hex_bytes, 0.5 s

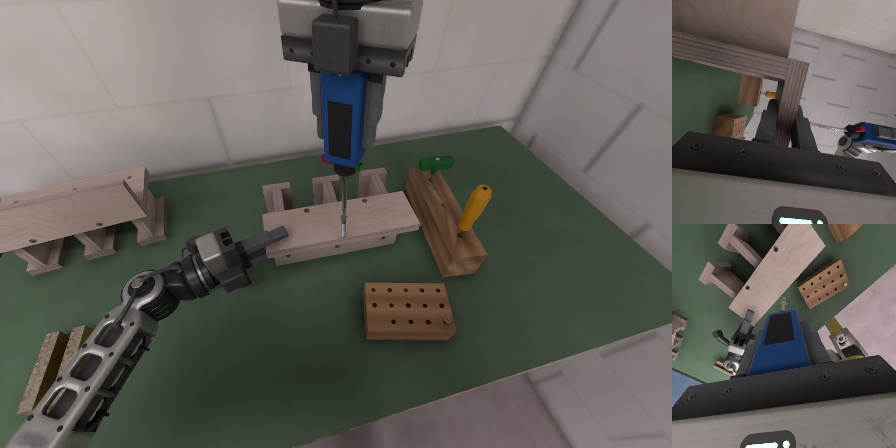R 12 178 287, 0 100 0, 94 0 -35, 42. L -95 395 299, 86 0 51, 0 -100 -1, 18. Base. Head 0 50. Camera 534, 0 77 64, 100 0 0

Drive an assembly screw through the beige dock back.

96C4337EE800800800B62800800800800800800FF9800800800800800
